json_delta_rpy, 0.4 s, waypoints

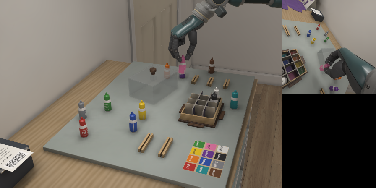R 520 -301 163, 2 2 -100, 85 53 2, 11, tips 15 33 124, 24 59 125, 6 59 125, -10 42 58, -22 41 53. Base. Camera 222 691 596, 37 -79 -48, -92 -40 -5

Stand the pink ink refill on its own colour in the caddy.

{"arm": {"position": {"x": -66.8, "y": 30.5, "z": -13.5}, "rotation": {"roll": 0.5, "pitch": -0.2, "yaw": 13.6}, "grip": 0.00, "thumb": {"thumb_x": 0.0, "thumb_y": 6.5, "thumb_z": -1.9}, "index": {"index_x": -1.0, "index_y": -2.0, "index_z": -0.5}, "middle": {"middle_x": -0.1, "middle_y": -3.6, "middle_z": -1.6}, "ring": {"ring_x": 0.0, "ring_y": 0.0, "ring_z": -1.0}, "little": {"little_x": 0.2, "little_y": 0.0, "little_z": 0.0}}, "base": {"forward": -0.1, "left": -0.1, "turn_left": 0.0}}
